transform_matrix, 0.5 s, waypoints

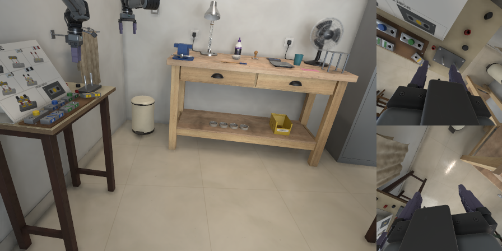R 503 -283 1070, 0 0 -100, 0 -100 0, 94. L 150 180 963, 0 8 -100, 88 -47 -4, 54. Base. Camera -1185 523 1210, 69 -59 -42, -62 -78 7
right matrix: 1.000 0.000 -0.001 0.503 0.000 -1.000 0.001 -0.283 -0.001 -0.001 -1.000 1.070; gripper: 0.094
left matrix: 0.477 0.879 -0.005 0.150 0.877 -0.475 0.079 0.180 0.067 -0.042 -0.997 0.963; gripper: 0.054
base: 0.000 0.000 0.000

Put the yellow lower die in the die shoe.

right matrix: 1.000 0.000 0.000 0.504 0.000 -1.000 0.001 -0.283 0.000 -0.001 -1.000 1.070
left matrix: -0.203 0.976 -0.085 0.076 0.972 0.211 0.100 0.163 0.116 -0.062 -0.991 0.888
